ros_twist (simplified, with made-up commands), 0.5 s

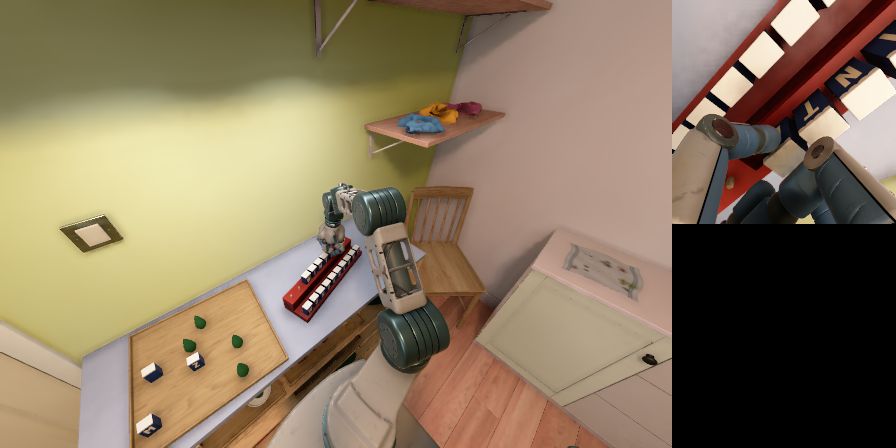R 541 -300 903, 12 1 -99, 95 30 11, 19, tips 0 -17 157, -23 0 98, 0 21 159, -21 0 125. Base. Camera 6 108 1576, 61 -50 -62, -64 -77 0

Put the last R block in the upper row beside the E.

twist: {linear: {x: 0.000, y: 0.000, z: 0.000}, angular: {x: 0.00, y: 0.00, z: 0.00}}
gripper: {position: 0.029}
thumb: {thumb_x: 0.000, thumb_y: -0.015, thumb_z: 0.004}
index: {index_x: 0.000, index_y: 0.000, index_z: 0.000}
middle: {middle_x: 0.000, middle_y: 0.013, middle_z: 0.005}
ring: {ring_x: 0.000, ring_y: 0.000, ring_z: 0.000}
cmd_vel: {linear: {x: 0.000, y: 0.000}, angular: {z: 0.000}}
